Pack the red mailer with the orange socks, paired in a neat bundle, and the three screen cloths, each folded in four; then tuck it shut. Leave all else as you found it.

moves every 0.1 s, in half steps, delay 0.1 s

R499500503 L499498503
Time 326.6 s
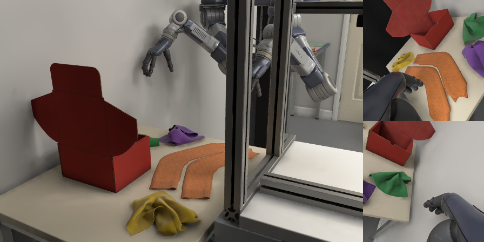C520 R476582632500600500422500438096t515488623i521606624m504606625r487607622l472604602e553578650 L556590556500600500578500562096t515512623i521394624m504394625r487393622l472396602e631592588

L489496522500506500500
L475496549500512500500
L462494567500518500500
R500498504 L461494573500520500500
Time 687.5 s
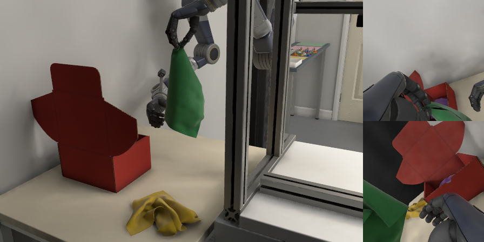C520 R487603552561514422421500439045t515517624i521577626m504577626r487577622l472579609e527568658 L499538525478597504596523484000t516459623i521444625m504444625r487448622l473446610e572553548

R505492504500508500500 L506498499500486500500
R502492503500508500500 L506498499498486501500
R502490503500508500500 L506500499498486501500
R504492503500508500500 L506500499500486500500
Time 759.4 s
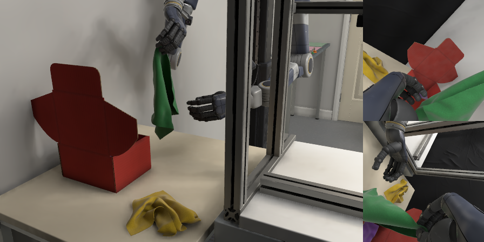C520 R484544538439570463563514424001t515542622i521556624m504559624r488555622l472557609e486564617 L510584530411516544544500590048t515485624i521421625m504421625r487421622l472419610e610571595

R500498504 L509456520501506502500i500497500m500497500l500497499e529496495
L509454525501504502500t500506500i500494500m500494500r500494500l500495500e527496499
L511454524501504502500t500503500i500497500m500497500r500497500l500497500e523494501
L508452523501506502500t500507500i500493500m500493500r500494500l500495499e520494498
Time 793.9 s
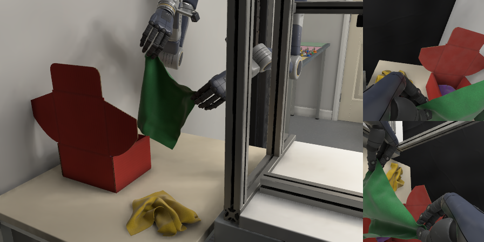C520 R476548538449585490519500402000t515544623i521557625m504556625r488551622l473553609e488563614 L511579521427563528538503593000t514462626i521450626m504453626r488453622l472451609e598572594

R496516497499520489500 L511480487488506475500
R496518497500518491500 L509480488488508475500
R496518497500518491500 L509482488488508475500
R497520499499518489500 L509484488488506475500
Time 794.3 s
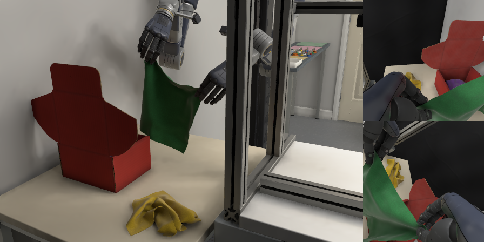C520 R475552538455589497505499400000t515544623i521557625m504556625r488551622l473553609e490563614 L513575517442578524543504590000t514462626i521450626m504453626r488453622l472451609e585570592

R497520499499518489500 L508484491486506476500
R499520498498518492500 L507484492486506476500
R499522498498518492500 L507484492489506476500
R499522498500516491500 L507486492490506478500
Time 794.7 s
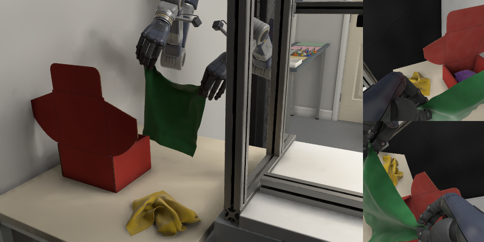C520 R475557537462592502491498400000t515544623i521557625m504556625r488551622l473553609e491564615 L516572514459589519547504588000t514462626i521450626m504453626r488453622l472451609e576568589

R501520497500514491500 L505488493488506479500
R501520497499514494500 L503490494489506481500
R501520497499514494500 L503490494492504482500
R501520497499514494500 L503490494492504482500
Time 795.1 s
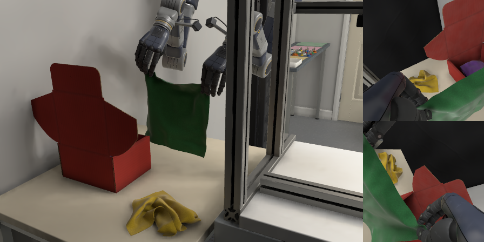C520 R475562536468595506479499402000t515544623i521556625m504556625r488551622l473553609e493565615 L517570512474596513552503585000t514462626i521450626m504453626r488453622l472451609e570566586

R502518499499512494500 L503490496490504483500
R503516498499512494500 L503492496491504484500
R503514498499510494500 L503492496492504486500
R502510499500508496500 L503492498494504490500
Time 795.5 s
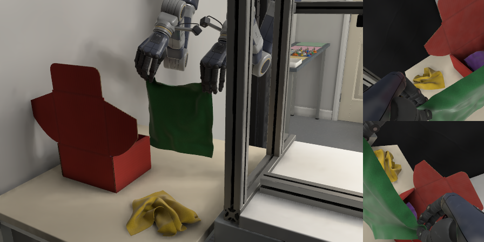C520 R475566535473596508469500405000t515544623i521556625m504556625r488551622l473553609e494565616 L518569510487599507554501584000t514462626i521450626m504453625r488453622l472451609e566564584

R500506500501506497500 L503496498497502495500
hold
hold
hold
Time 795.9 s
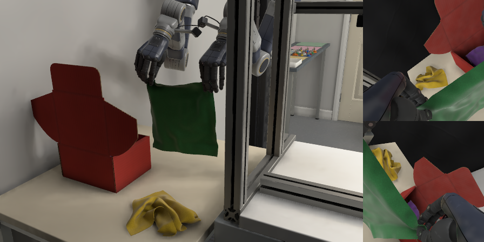C520 R475568535476597510465501406000t515544623i521556625m504556625r488551622l473553609e494565616 L519568509492600505556500583000t514462626i521450626m504453625r488453622l472451609e565563583

hold
hold
L502500503
hold
hold
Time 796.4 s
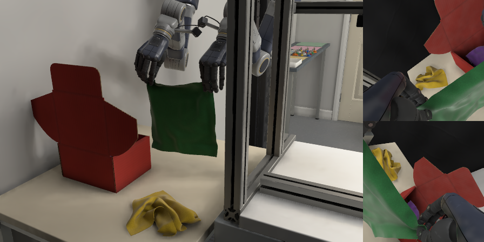C520 R475568535476597509465501406000t515544623i521556625m504556625r488551622l473553609e494565616 L519568509492600505556500583000t514462626i521450626m504453625r488453622l472451609e566563583

hold
hold
hold
hold
R503514505499500498500 L503514505
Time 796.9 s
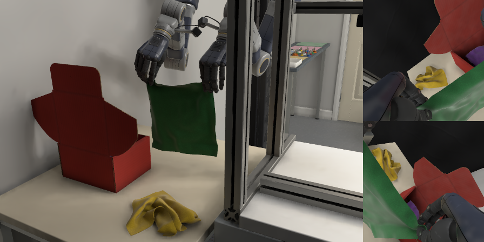C520 R475568535476597509465501406000t515544623i521556625m504556625r488551622l473553609e494565616 L519568509492600505556500583000t514462626i521450626m504453625r488453622l472451609e566563583

R505528509498500497500 L505528509e514508513
R506534510498500497500 L505534509
R508530509498500497500 L506532510
R509528511496500497500 L508528514
